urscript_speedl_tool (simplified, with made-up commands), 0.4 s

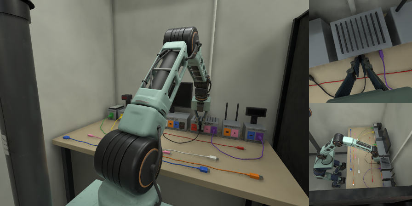R 278 302 861, 13 95 28, 92 -1 -38, 11. Base. Camera 363, 0 19 98, 100 -2 0

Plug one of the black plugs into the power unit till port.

speedl(in_tool([0.000, 0.000, 0.000, 0.00, -0.02, 0.00]), a=5)
rq_move(208)
set_base([-0.001, 0.000, 0.000])
